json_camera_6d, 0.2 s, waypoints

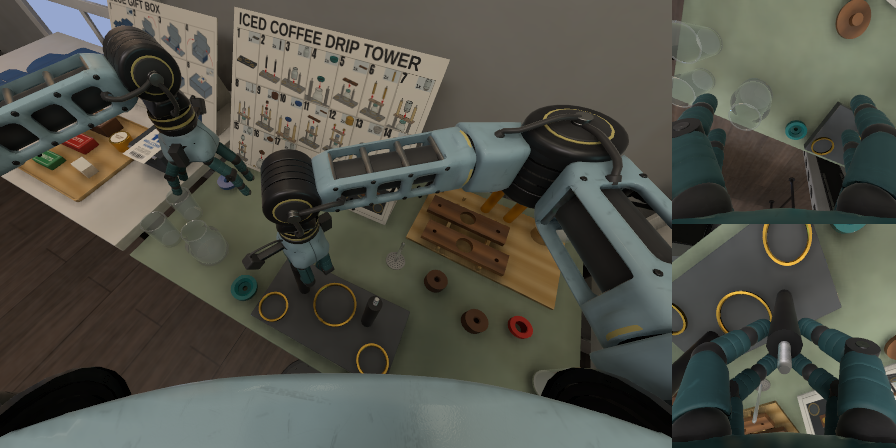R -53 75 494, 0 53 85, -57 -70 43, 20, tips 18 -18 131, 19 19 131, -19 13 130, -19 -12 130. L -240 -81 515, 0 53 85, 100 0 0, 112, tips 19 66 131, 19 -66 131, -19 -66 131, -19 66 131. Base. Head 0 58. Camera 1336, 0 -53 -85
{"right": {"position": [-0.053, 0.075, 0.494], "rotation": [-0.820, 0.486, -0.303, -0.572, -0.696, 0.434], "gripper": 0.020, "thumb": [0.018, -0.018, 0.131], "index": [0.019, 0.019, 0.131], "middle": [-0.019, 0.013, 0.130], "ring": [-0.019, -0.012, 0.130]}, "left": {"position": [-0.240, -0.081, 0.515], "rotation": [0.001, -0.848, 0.530, 1.000, 0.002, 0.000], "gripper": 0.112, "thumb": [0.019, 0.066, 0.131], "index": [0.019, -0.066, 0.131], "middle": [-0.019, -0.066, 0.131], "ring": [-0.019, 0.066, 0.131]}, "base": [0.000, 0.000, 0.000], "head": [0.001, 1.012]}

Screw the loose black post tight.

{"right": {"position": [-0.050, 0.086, 0.489], "rotation": [-1.000, -0.017, 0.012, 0.020, -0.850, 0.527], "gripper": 0.003, "thumb": [0.019, 0.013, 0.113], "index": [0.019, -0.023, 0.103], "middle": [-0.019, -0.023, 0.103], "ring": [-0.019, 0.023, 0.103]}, "left": {"position": [-0.240, -0.081, 0.515], "rotation": [0.001, -0.849, 0.529, 1.000, 0.003, 0.002], "gripper": 0.112, "thumb": [0.019, 0.066, 0.131], "index": [0.019, -0.066, 0.131], "middle": [-0.019, -0.066, 0.131], "ring": [-0.019, 0.066, 0.131]}, "base": [0.000, 0.000, 0.000], "head": [-0.001, 1.010]}
